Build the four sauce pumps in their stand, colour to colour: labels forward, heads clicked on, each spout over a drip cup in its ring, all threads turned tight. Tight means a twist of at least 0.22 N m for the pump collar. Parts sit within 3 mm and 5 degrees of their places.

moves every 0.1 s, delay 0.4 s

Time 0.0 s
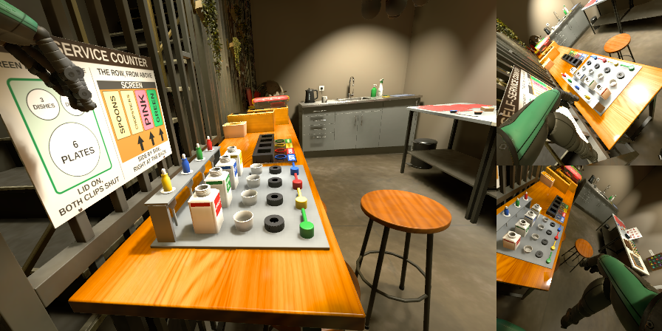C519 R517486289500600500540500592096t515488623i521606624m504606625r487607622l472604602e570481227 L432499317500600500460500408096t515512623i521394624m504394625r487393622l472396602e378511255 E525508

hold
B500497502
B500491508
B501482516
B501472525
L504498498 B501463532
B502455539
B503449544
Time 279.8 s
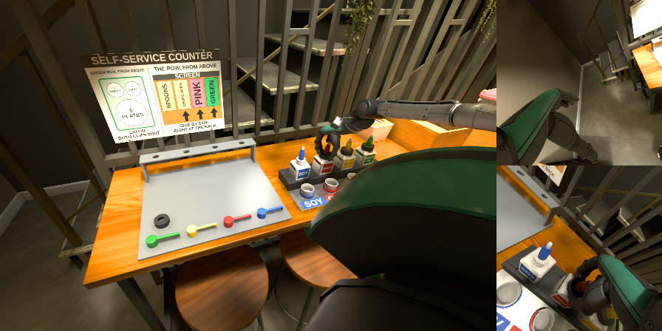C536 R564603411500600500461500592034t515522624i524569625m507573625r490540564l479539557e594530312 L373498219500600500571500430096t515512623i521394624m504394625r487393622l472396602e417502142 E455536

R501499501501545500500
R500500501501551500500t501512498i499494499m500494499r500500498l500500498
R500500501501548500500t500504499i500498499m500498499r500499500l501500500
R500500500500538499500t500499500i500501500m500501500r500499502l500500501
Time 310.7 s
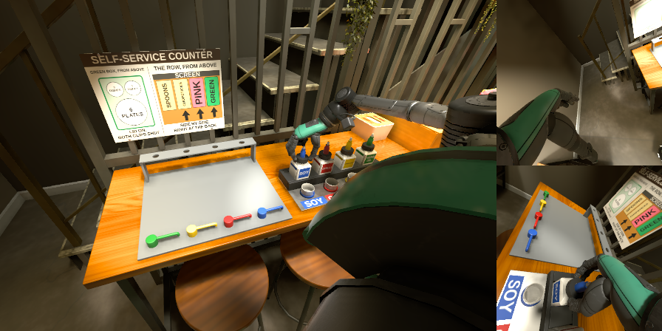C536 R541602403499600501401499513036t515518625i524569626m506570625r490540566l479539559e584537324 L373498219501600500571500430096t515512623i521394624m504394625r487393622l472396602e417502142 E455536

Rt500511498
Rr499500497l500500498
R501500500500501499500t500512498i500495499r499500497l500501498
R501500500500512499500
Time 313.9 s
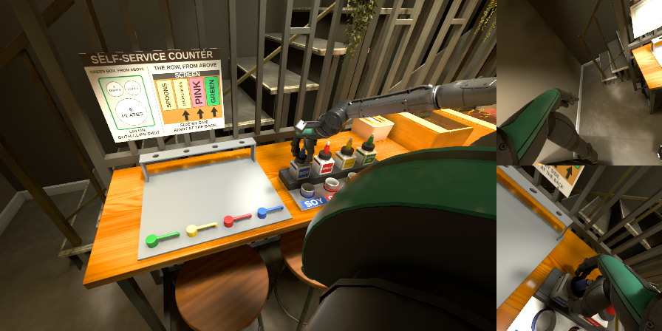C536 R542603403501600500459500591047t515515624i524578625m506578625r490541563l479539557e589518314 L373498219501600500571500430096t515512623i521394624m504394625r487393622l472396602e417502142 E455536

R498499500500457501500t500505500i500496500m500495500r500499501
R499499500500460501500i500495500
R499499500500473501500t500505500i500495500m500495500
R500499500500502500500t500504500i500495500m500495500
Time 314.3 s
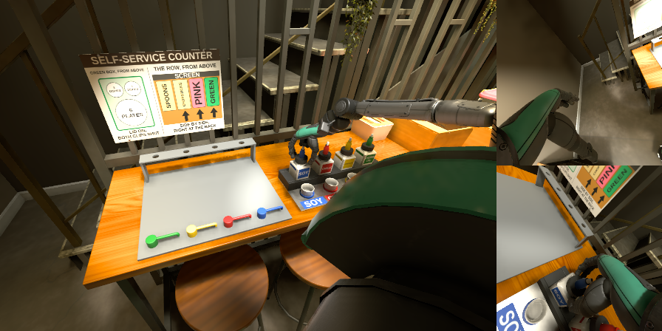C536 R541603403501600500421500562047t515515624i523578625m506578625r490541565l478539559e591530315 L373498219500600500571500430096t515512623i521394624m504394625r487393622l472396602e417502142 E455536

R501500500500526499500t499499500i500495500m500499500
R502500499501537499500t500501500i500499500m500499500
R501500499501541499500t501507499i500499500m500497499r500500499l501500499
R500500500501539500500t502513498i500497499m500494498r500500497l501500497
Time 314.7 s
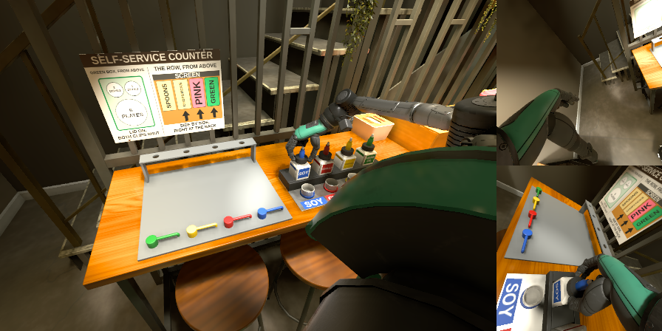C536 R541603403499600500402499521038t516519625i523573625m506573626r490540566l478539560e586537322 L373498219501600500571500430096t515512623i521394624m504394625r487393622l472396602e417502141 E455536

R499500501501535500500t502516497i499495499m499492498
R499499501500533500500t502514497i499494498m499492497r500500497l501500497
R499499500500533501500i499494499m499491498r500500497l501500498
R500499500501534501500t501510498i500495499m500492498l500500498
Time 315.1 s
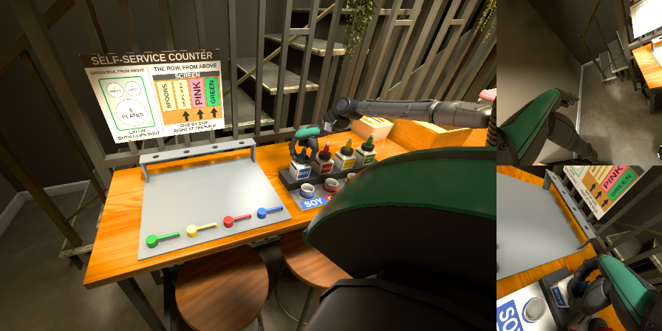C536 R542603403501600500427500569036t515520624i524571626m507572626r490540565l479539559e591531316 L373498219500600500571500430096t515512623i521394624m504394625r487393622l472396602e417502142 E455536

R500500500501534500500r500500497l500500498
R500499501501536500500t501512498i499494499l500500498
R500500501501544500500t501511498i499495499r500501497l500501498
R501500502501551500500t501510498i499496499m500494498
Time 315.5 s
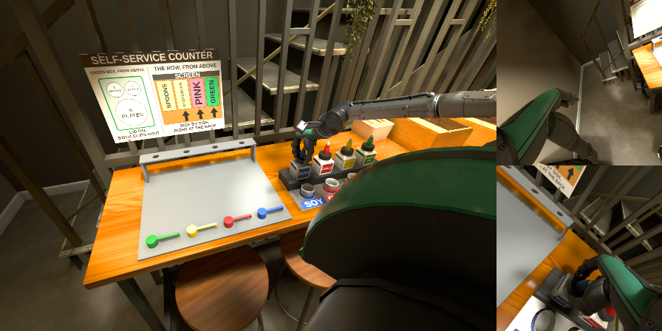C536 R541603403500600500468500595034t515522624i524571625m506572626r491540561l479539556e591523313 L373498219500600500571500430096t515512623i521394624m504394625r487393622l472396602e417502142 E455536

R501499501501548499500t500504500i500499500m500498500r499500500l501500500
R501499500500538499500t500499500i500501500m500501500r500499502l500499501
R500500500500511500500i500502500m500501500
R500500500499481500500t501499500i500502500m500502500
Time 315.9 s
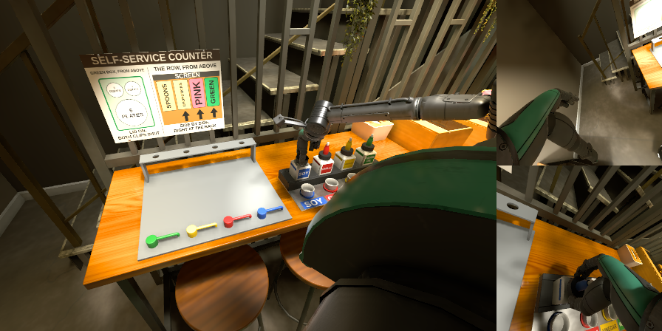C536 R541603403500600500526500597035t515521624i524570625m506572626r491540558l479540553e589525317 L373498219500600500571500430096t515512623i521394624m504394625r487393622l472396602e417502142 E455536

R501499499499460499500t501498500i500503500m500502500
R500499498499450500500t500496500i500505500m500505500l500500501
R500500498499453501500m500504499r500500502l500500503
R500500500500460501500t500498500i500503500l500500503
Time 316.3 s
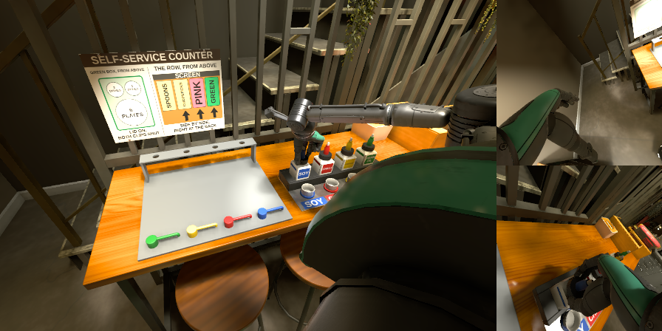C536 R542603403500600501557499582038t515519624i524572625m506573626r491540559l479539554e585534323 L373498219501600500571500430096t515512623i521394624m504394625r487393622l472396602e417502141 E455536

R500500501500464501500r500500502l501500503
R501499501500467501500r500500502
R501499501500469501500l500500502
R501499501500470500500r499500502l500500502
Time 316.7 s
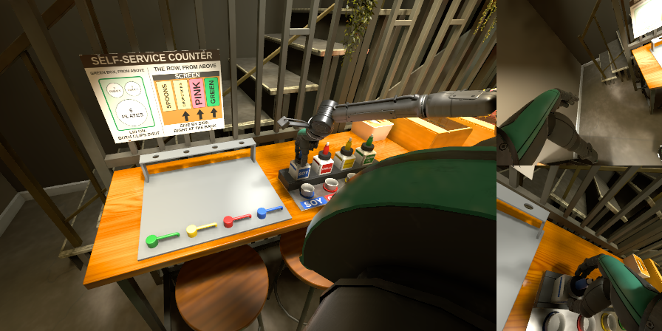C536 R541603403501600500495500600046t515516624i524577625m506578626r491540561l478539556e589523316 L373498219500600500571500430096t515512623i521394624m504394625r487393622l472396602e417502142 E455536

R500500500500469500500r499500502e504524502
R499500499500465500500
R499500500500461501500r500500502
R499500500500459501500t500504500i500496500m500496500r500501501
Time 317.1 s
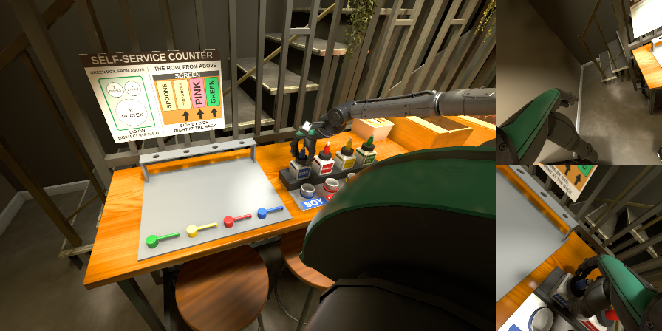C536 R542603403500600500449500586047t515515624i524577625m506578625r491540563l479539558e591522314 L373498219501600500571500430096t515512623i521394624m504394625r487393622l472396602e417502142 E455536

R499499500500461500500t500505500i500495500m500495500r500501501
R499499500500472500500t500505500i500495500m500495500
R500500500500499500500t499505500i500495500m500495500
R500500499500524500500t499499500i500495500m500495500
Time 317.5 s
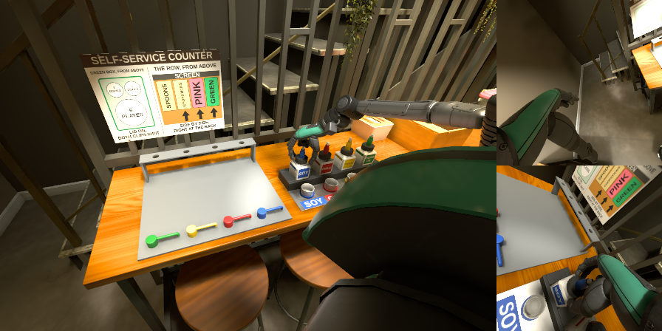C536 R542603403500600501413499549047t515515624i524577625m506578625r490539565l479539559e591532316 L373498219501600500571500430096t515512623i521394624m504394625r487393622l472396602e417502142 E455536

R501500499500538499500i499500500m500495500
R501500500500542499500t501506499i499498499m500499499
R501500500501540500500t502514498i499497499m500498499r500500497l500500498
R500500500501535500500t503518497i500493499m500496498l501500497
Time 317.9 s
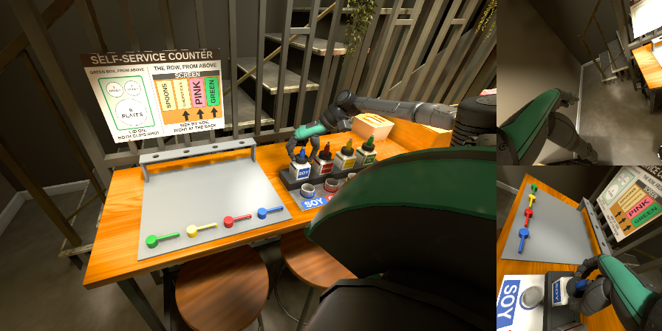C536 R541603403500600501404499530037t515519625i524572626m506572625r490540566l479539560e586536321 L373498219501600500571500430096t515512623i521394624m504394625r487393622l472396602e417502141 E455536

R499499500501531500500t503515497m500494498r500500497
R499499500501530500500i499490498m499492498r500500497l501501497e494480501
R499499500501532500500r500500497
R499500500500533500500r500500497l500500498
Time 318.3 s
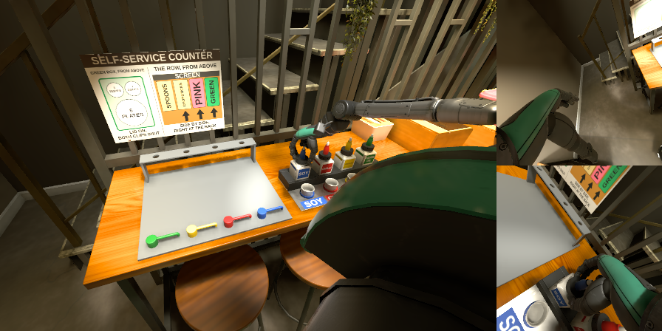C536 R542603403501600500441500581035t514521624i524572625m507572625r490540564l479539558e592526314 L373498219500600500571500430096t515512623i521394624m504394625r487393622l472396602e417502142 E455536

R500500501501534501500t502515497i499491498m500493498r500501497l500500498
R501500501501540500500
R501500501501549500500t502514497i499492498m500494498l500500498
R500499501501550500500t501507499i499496499m500497499l500500499
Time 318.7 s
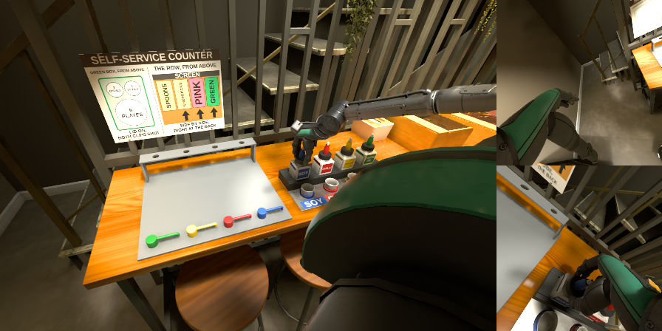C536 R541603403501600500483500598035t515521624i524571625m506571625r490540560l479540555e590520315 L373498219500600500571500430096t515512623i521394624m504394625r487393622l472396602e417502142 E455536

R500499501500543500500t501500500i500501500m499500500r500499501l500500501
R500500500500520499500t500499500m500501500
R501500500500490499500t500499500i500502500m500502500
R501500499499466500500t501498500i500502500m500502500
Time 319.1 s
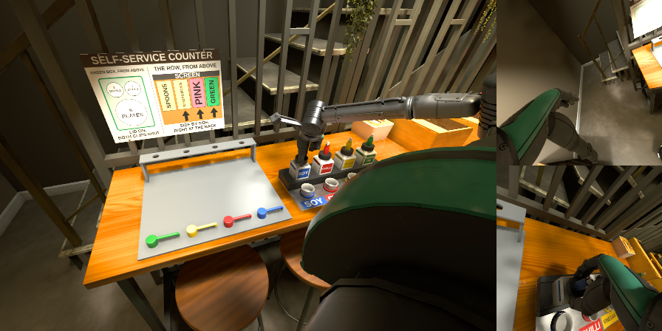C536 R541603403500600500538499592035t515521624i524571625m506571625r490541558l479540553e587525319 L373498219500600500571500430096t515512623i521394624m504394625r487393622l472396602e417502142 E455536

R500500498499452500500t501497500i500503500m500503500
R500499499499452500500t500496500i500505500m500505500r500500502l500500502
R500499499499460501500t500498500r500501503l501499504e503478488
R500500500499466501500r500500504
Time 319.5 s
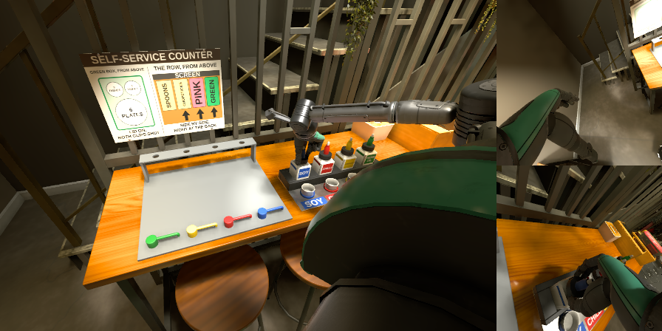C536 R542603403501600501549499587039t514518624i524573625m506573625r490540559l478540554e585531322 L373498219501600500571500430096t515512623i521394624m504394625r487393622l472396602e417502141 E455536

R500500501500468501500r500501503
R501499502500470501500r500500502l500500502
R502499501500471500500r500500502e508517497
R501499500500471500500e509526498
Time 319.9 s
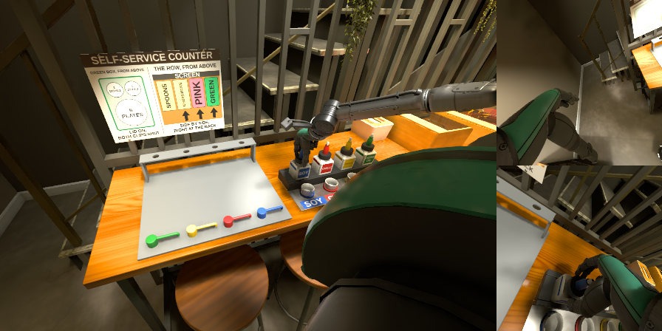C536 R541603403501600500481500598047t515515624i524578625m506578625r490540562l479539557e588518315 L373498219501600500571500430096t515512623i521394624m504394625r487393622l472396602e417502142 E455536

R500500500500469501500e506531502
R499501499499463500500r500500501
R498500500500457500500t500501500i500499500m500499500
R498499500500458501500t500505500i500495500m500495500
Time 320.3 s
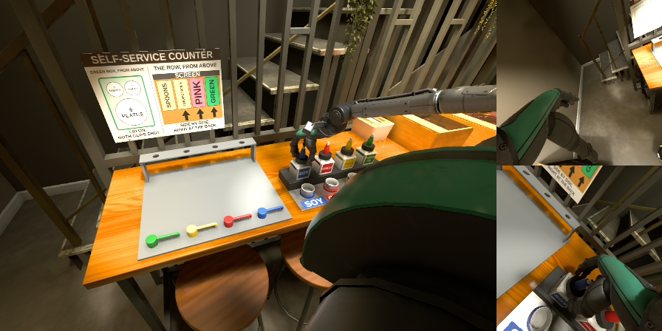C536 R542603403501600500446500584048t515515624i524578625m506578625r490540565l479539559e590521314 L373498219501600500571500430096t515512623i521394624m504394625r487393622l472396602e417502142 E455536

R499499500500462501500
R500499500500474500500t500505500i500495500m500495500
R500500499500489500500t500504500i500495500m500495500
Rt500499500i500495500m500495500
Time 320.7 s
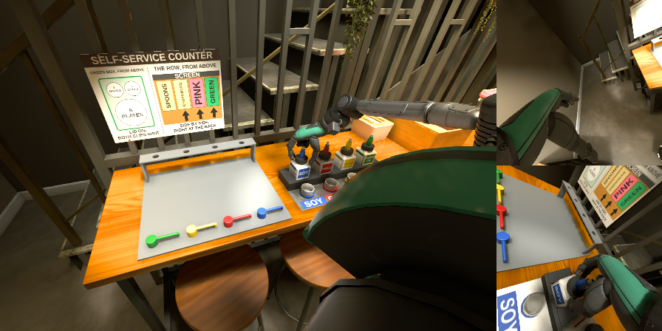C536 R541603403500600501409500542047t515516624i524577625m506577625r490540566l479539559e590533317 L373498219500600500571500430096t515512623i521394624m504394625r487393622l472396602e417502142 E455536

Ri500495500m500500499
Rt500505499i500499499m500498499
R500500501500507499500t500512498i500498499m500496499r500500498l500500499
R500500501500521499500t501517497i499495499m500493498r500500497l501500497
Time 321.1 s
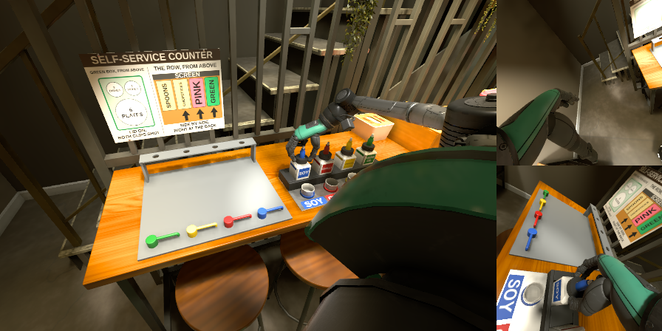C536 R541603403499600501401499513037t515519625i524571626m506572626r490540566l479539559e584538324 L373498219501600500571500430096t515512623i521394624m504394625r487393622l472396602e417502142 E455536

R501500500500533500500i499493499m500492498
R501500499501539500500r500500497l501501497
R501500500501541499500m500491497r500500497
R501500501501538500500l500500498
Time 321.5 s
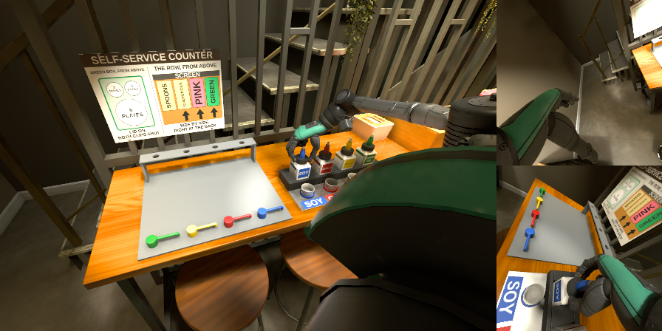C536 R541603403500600500402500521035t515520624i524570625m506571625r490540565l479539559e585537323 L373498219501600500571500430096t515512623i521394624m504394625r487393622l472396602e417502142 E455536

R500500501500534500500r500500497l500500498
R499500500500532500500e499486497
R499501500500532500500t502515497r499501497l500501498
R501500500501533500500
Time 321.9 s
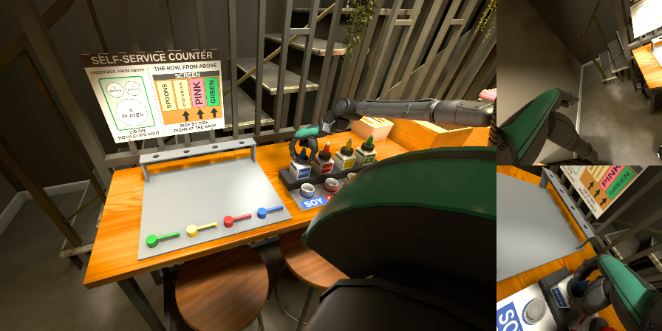C536 R542603403501600501429500571034t515521624i524569625m506571625r491540561l479540555e591530315 L373498219500600500571500430096t515512623i521394624m504394625r487393622l472396602e417502142 E455536

R501500500501534500500
R501500501501537500500r500501498l500501499
R501500501500544500500
R501500501500551500500t501511498i499495499m499494498r500501499
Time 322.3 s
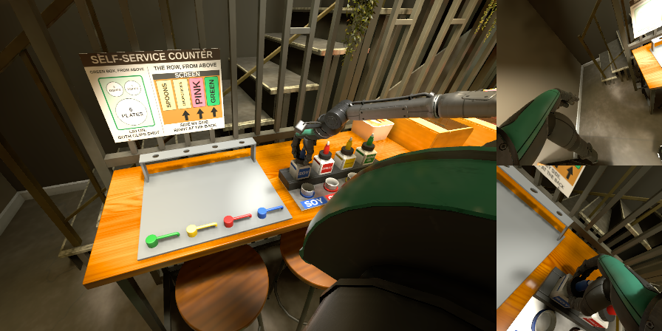C536 R541603403501600500475500597034t515521624i524569625m507571625r490541558l479540552e591523314 L373498219501600500571500430096t515512623i521394624m504394625r487393622l472396602e417502142 E455536

R500500501501547500500t500504500i500498500m500498500r500500501
R500500501501536499500t500499500i500501500m500501500r500499501l500499501
R500500500500508499500t500499500i500501500
R500500500499479500500t501499500i500502500m500502500
